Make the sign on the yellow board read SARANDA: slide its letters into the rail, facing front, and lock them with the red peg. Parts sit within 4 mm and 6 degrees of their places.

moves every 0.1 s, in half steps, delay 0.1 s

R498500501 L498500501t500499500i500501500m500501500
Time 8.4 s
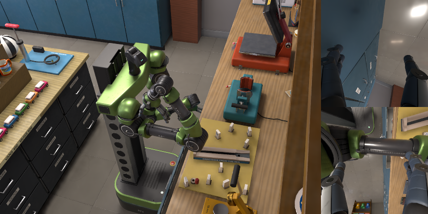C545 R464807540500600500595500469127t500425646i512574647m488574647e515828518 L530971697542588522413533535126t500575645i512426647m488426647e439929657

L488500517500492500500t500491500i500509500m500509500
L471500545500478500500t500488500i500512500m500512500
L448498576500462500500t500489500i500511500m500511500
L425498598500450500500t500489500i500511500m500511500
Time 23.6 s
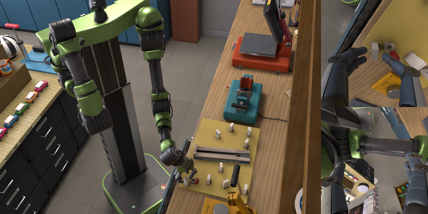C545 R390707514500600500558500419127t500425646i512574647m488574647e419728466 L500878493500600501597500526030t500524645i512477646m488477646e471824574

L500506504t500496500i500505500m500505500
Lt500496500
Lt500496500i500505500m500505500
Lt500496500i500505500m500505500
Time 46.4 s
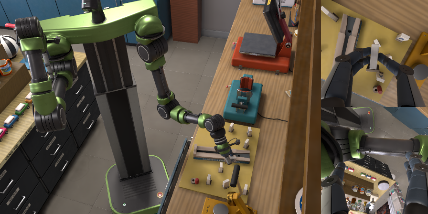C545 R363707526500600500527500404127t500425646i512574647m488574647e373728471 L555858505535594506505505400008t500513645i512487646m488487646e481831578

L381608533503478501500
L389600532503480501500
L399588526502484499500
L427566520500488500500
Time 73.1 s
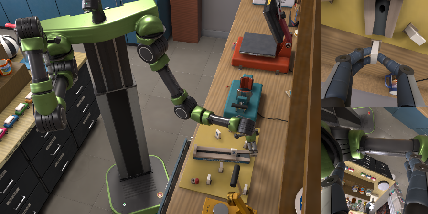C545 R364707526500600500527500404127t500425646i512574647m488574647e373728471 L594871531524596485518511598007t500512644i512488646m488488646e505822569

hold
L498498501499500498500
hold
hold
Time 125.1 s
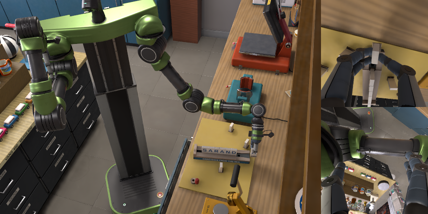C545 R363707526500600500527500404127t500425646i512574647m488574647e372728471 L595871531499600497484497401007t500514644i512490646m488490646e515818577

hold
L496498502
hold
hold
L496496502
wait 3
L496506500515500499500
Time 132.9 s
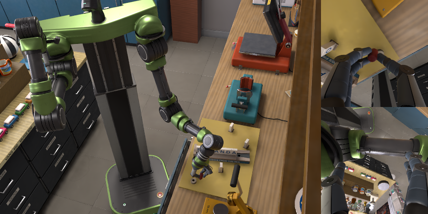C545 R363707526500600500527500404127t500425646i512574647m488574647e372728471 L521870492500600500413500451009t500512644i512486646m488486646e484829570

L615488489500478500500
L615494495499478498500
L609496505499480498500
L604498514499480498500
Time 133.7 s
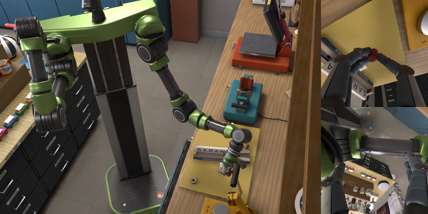C545 R363707526500600500527500404127t500425646i512574647m488574647e372728471 L557868494500600500427500431009t500512644i512486646m488486646e503820562

L563498576500480500500t500473484m500527486
L556498588501480497500
L546498600501478497500
L541498609502476499500
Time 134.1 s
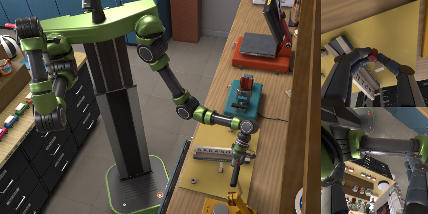C545 R363707526500600500527500404127t500425646i512574647m488574647e372728471 L569868508500600500436500423009t500512644i512486646m488486646e507820567

L536496611500476500500
L531500610500476500500
L522510592500480500500
L514522566502486499500
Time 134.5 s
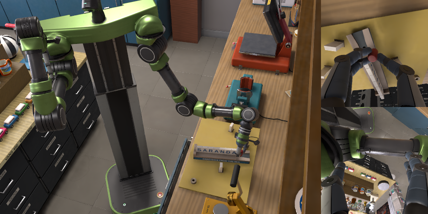C545 R363707526500600500527500404127t500425646i512574647m488574647e372728471 L576868526500600500448500415009t500512644i512486646m488486646e506823575

L507530537502492499500
L502532517
L498522505
Lt500473485i500527486
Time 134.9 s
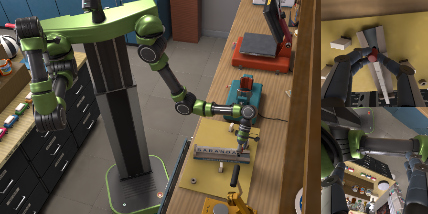C545 R363707526500600500527500404127t500425646i512574647m488574647e372728471 L577873533500600500452500412009t500512644i512486646m488486646e505824579

hold
hold
hold
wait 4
L492508497511500490500
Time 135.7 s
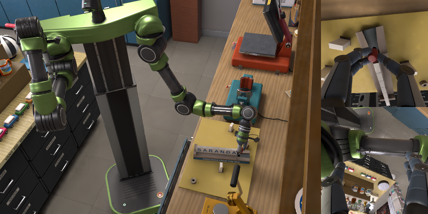C545 R363707526500600500527500404127t500425646i512574647m488574647e373728471 L577874533500600501452501412009t500512644i512486646m488486646e505824579

L488518494520500481500
L487520495518500482500
L488516499
L492510502
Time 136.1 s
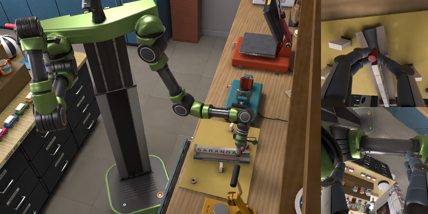C545 R363707526500600500527500404127t500425646i512574647m488574647e373728471 L576876532507599509453511413009t500512644i512486646m488486646e501825578

L495508503
L497508504
L499510503
L498510501
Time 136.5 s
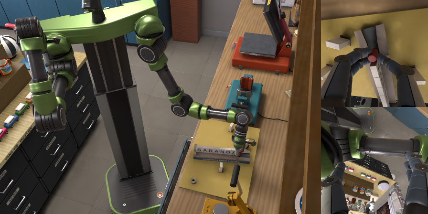C545 R363707526500600500527500404127t500425646i512574647m488574647e372728471 L575878532509599510453513413009t500512644i512486646m488486646e500826578

L498510501
hold
hold
hold
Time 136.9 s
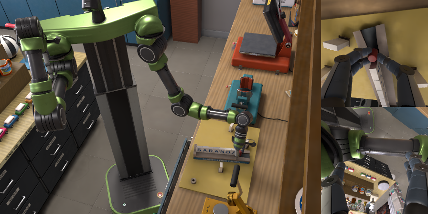C545 R363707526500600500527500404127t500425646i512574647m488574647e373728471 L575880532509599510453513413009t500512644i512486646m488486646e500826578

L498508501t500474486m500527485
L498516501
L498518501
L498516501
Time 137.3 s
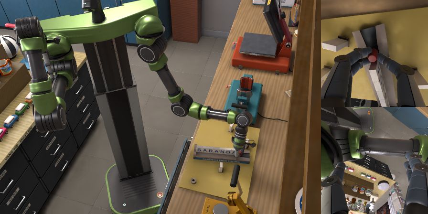C545 R363707526500600500527500404127t500425646i512574647m488574647e373728471 L575881532509599510453513413009t500512644i512486646m488487646e500826578

hold
hold
L498504501
L498498501
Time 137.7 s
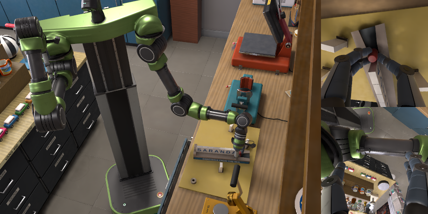C545 R363707526500600500527500404127t500425646i512574647m488574647e373728471 L575882532509599510453513413009t500512644i512486646m488487646e500826578

L498496501
hold
L498496501
hold
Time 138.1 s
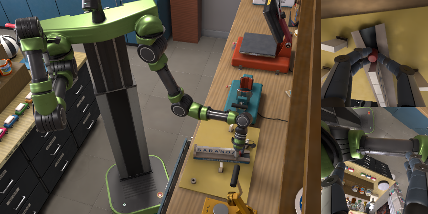C545 R363707526500600500527500404127t500425646i512574647m488574647e373728471 L575882532509599510453513413009t500512644i512486646m488487646e500826578

Lt500478490i500523488m500523488
Lt500483493i500520491m500520491
hold
Lt500486494i500515493m500515493
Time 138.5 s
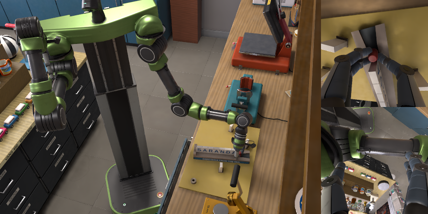C545 R363707526500600500527500404127t500425646i512574647m488574647e372728471 L575882532509599510453513413009t500513644i512487646m488487646e500826578

Lt500495498i500505498m500505498
L499502503t500500499i500499500m500499500
Lt500501500i500498500m500498500
Lt500502500i500497500m500497500
L498500501t500504500i500496500m500496500
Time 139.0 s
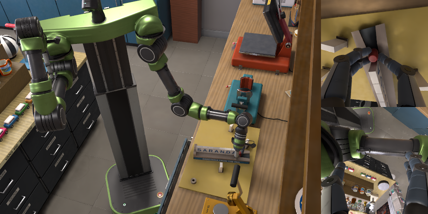C545 R363707526500600500527500404127t500425646i512574647m488574647e372728471 L575882532509599510453513413013t500515645i512485646m488485646e500826578

L498494501t500513500i500487500m500486500
L498474501t500517500i500484500m500484500
L501450497t500513500i500488500
L510420484m500494500
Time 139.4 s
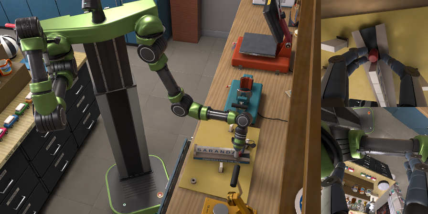C545 R363707526500600500527500404127t500425646i512574647m488574647e373728471 L575881532509599510453513413035t500527645i512474646m488474646e500826578

L520402473
L523404469
L517422476
L509452487
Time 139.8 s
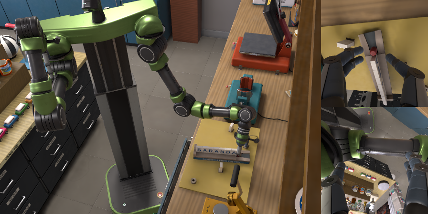C545 R363707526500600500527500404127t500425646i512574647m488574647e373728471 L578866528509599510453513413048t500533645i512468646m488469646e505823575

L504474494
hold
hold
hold
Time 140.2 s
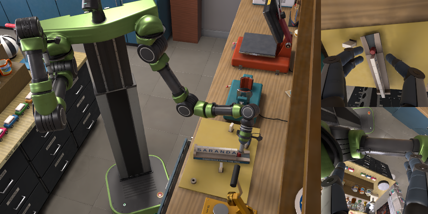C545 R363707526500600500527500404127t500425646i512574647m488574647e372728471 L580860526509599510453513413048t500533645i512468646m488469646e507822573

hold
hold
hold
hold
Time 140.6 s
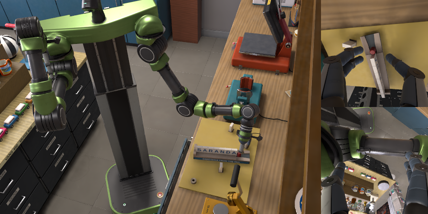C545 R363707526500600500527500404127t500425646i512574647m488574647e372728471 L580860526509599510453513413048t500533645i512468646m488469646e507822573

hold
hold
hold
hold
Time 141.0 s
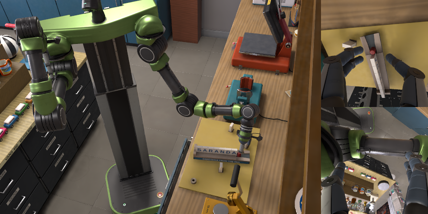C545 R363707526500600500527500404127t500425646i512574647m488574647e372728471 L580860526509599510453513413048t500533645i512468646m488469646e507822573

done
